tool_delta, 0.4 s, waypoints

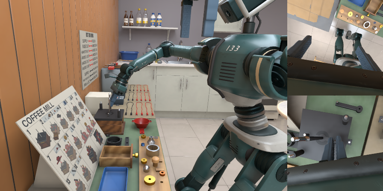R -172 336 1032, -41 89 -19, -42 0 91, 7. L 111 -25 451, 0 100 0, -16 0 99, 110. Base. Camera 1224, 1 26 96, 100 -3 0

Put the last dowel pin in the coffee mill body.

R498500503500500500493 L500500500
